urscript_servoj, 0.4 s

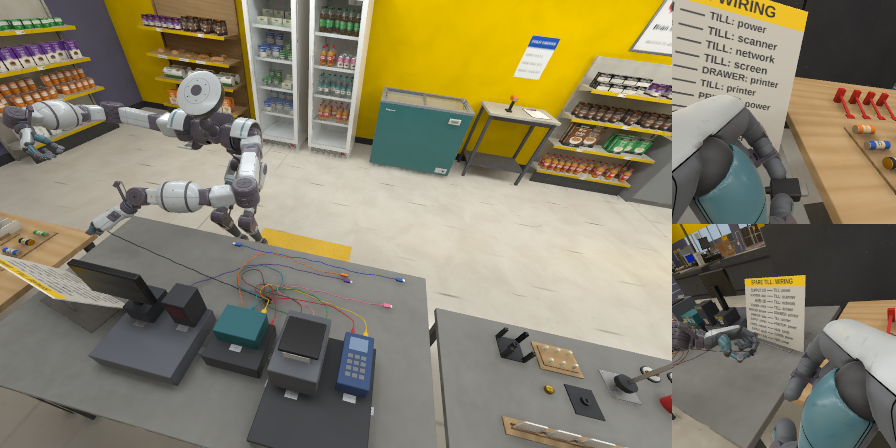R joints 114 97 -66 91 145 -77 -3, 563 -558 307, -21 73 -65, 96 27 0, 10, tips 24 36 133, 26 80 135, 9 54 92. L joints 121 25 -90 100 50 -43 105, 805 -208 134, -3 -72 -69, -100 3 1, 7, tips 23 -38 133, 27 -74 136, 9 -56 78. Torso joints 292. Base. Camera 1447 923 1013, -74 -8 -67, -19 98 9
servoj([1.9979, 1.6878, -1.1571, 1.5911, 2.5298, -1.3478, -0.0578]) # right
rq_move(233) # right
set_thumb([0.024, 0.036, 0.133]) # right
set_index([0.026, 0.080, 0.135]) # right
set_middle([0.009, 0.054, 0.092]) # right
servoj([2.1121, 0.4446, -1.5640, 1.7423, 0.8674, -0.7436, 1.8393]) # left
rq_move(241) # left
set_thumb([0.023, -0.038, 0.133]) # left
set_index([0.027, -0.074, 0.136]) # left
set_middle([0.009, -0.056, 0.078]) # left
set_torso([0.292])
set_base([0.000, 0.000, 0.0000])

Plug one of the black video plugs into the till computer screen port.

set_index([0.026, 0.081, 0.135]) # right
servoj([2.1295, 0.3638, -1.5466, 1.7228, 0.8396, -0.8075, 1.8925]) # left
rq_move(255) # left
set_thumb([0.024, -0.049, 0.129]) # left
set_index([0.029, -0.062, 0.129]) # left
set_middle([0.009, -0.055, 0.079]) # left
